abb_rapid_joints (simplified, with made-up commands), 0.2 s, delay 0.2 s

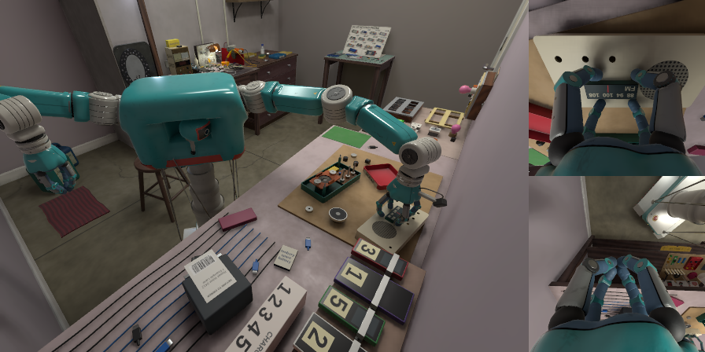R joints 105 90 -84 124 113 -88 -33, 369 -318 177, 0 1 -100, 3 100 1, 5, tips 0 -9 124, 9 0 124, 0 9 123, -9 0 123. L joints 85 69 -96 39 -67 81 -31, 545 603 56, 0 1 -100, 96 -28 0, 55, tips 0 34 123, 34 0 123, 0 -34 123, -34 0 123. Torso joints 339. Base. Camera 984 138 598, -79 13 -60, 18 98 -2
T_ROB_R: MoveAbsJ [105.3,89.6,-83.6,123.9,112.7,-87.9,-33.3], v10, fine, tool0;
T_ROB_R: g_MoveTo 4.7;
T_ROB_R: Set_thumb [0.0,-9.0,123.5];
T_ROB_R: Set_index [9.4,0.0,123.7];
T_ROB_R: Set_middle [0.0,9.0,123.4];
T_ROB_R: Set_ring [-9.4,0.0,122.8];
T_ROB_L: MoveAbsJ [84.9,68.9,-96.1,39.1,-66.6,81.1,-31.1], v10, fine, tool0;
T_ROB_L: g_MoveTo 54.8;
T_ROB_L: Set_thumb [0.0,33.9,123.2];
T_ROB_L: Set_index [34.1,0.0,123.1];
T_ROB_L: Set_middle [0.0,-34.3,123.2];
T_ROB_L: Set_ring [-34.0,0.0,123.3];
Set_torso [339.2];
Set_base [0.0,0.0,0.0];

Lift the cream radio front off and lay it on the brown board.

T_ROB_R: g_MoveTo 4.1;
T_ROB_R: Set_thumb [0.0,-8.8,123.4];
T_ROB_R: Set_index [9.8,0.0,123.4];
T_ROB_R: Set_middle [0.0,9.2,122.7];
T_ROB_R: Set_ring [-9.1,0.0,122.6];
T_ROB_L: MoveAbsJ [86.8,69.1,-96.0,38.2,-67.1,83.3,-31.5], v80, fine, tool0;
T_ROB_L: g_MoveTo 54.5;
T_ROB_L: Set_thumb [0.0,33.7,123.5];
T_ROB_L: Set_index [33.9,0.0,123.4];
T_ROB_L: Set_middle [0.0,-34.2,123.5];
T_ROB_L: Set_ring [-34.1,0.0,123.7];
Set_base [-0.2,0.0,0.0];
